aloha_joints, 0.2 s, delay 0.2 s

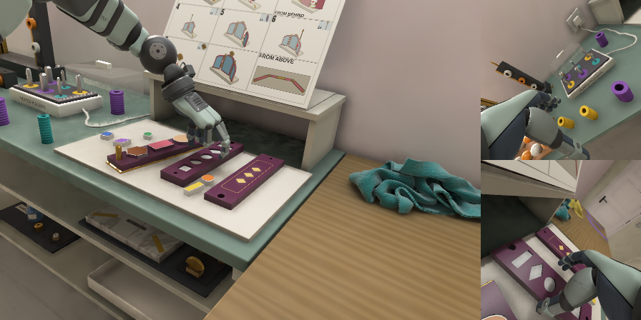R joints 131 15 14 77 70 -26 52, 545 -415 807, 14 -2 -99, -20 -98 -1, 68, tips 12 -1 105, 20 79 105, 5 79 105, -9 34 56. L joints 170 -16 -27 116 -32 -20 3, 485 242 932, 0 0 -100, -100 0 0, 81, tips 13 10 103, 18 -89 104, 3 -89 105, -11 -90 102. Torso joints 512. Base. Camera -48 -674 1096, 86 27 -43, 34 -94 9
[2.968, -0.275, -0.465, 2.024, -0.552, -0.347, 0.058, 1.00, 0.013, 0.010, 0.103, 0.018, -0.089, 0.104, 0.003, -0.089, 0.105, -0.011, -0.090, 0.102, 2.293, 0.259, 0.238, 1.341, 1.213, -0.455, 0.906, 0.84, 0.012, -0.001, 0.105, 0.020, 0.079, 0.105, 0.005, 0.079, 0.105, -0.009, 0.034, 0.056, 0.512, 0.000, 0.000, 0.000]

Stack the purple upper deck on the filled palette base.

[2.968, -0.274, -0.465, 2.024, -0.552, -0.347, 0.058, 1.00, 0.013, 0.010, 0.103, 0.018, -0.089, 0.104, 0.003, -0.089, 0.105, -0.011, -0.090, 0.102, 2.269, 0.267, 0.245, 1.351, 1.199, -0.432, 0.931, 0.84, 0.013, 0.000, 0.105, 0.020, 0.080, 0.105, 0.005, 0.079, 0.105, -0.008, 0.034, 0.056, 0.512, 0.000, 0.000, 0.000]
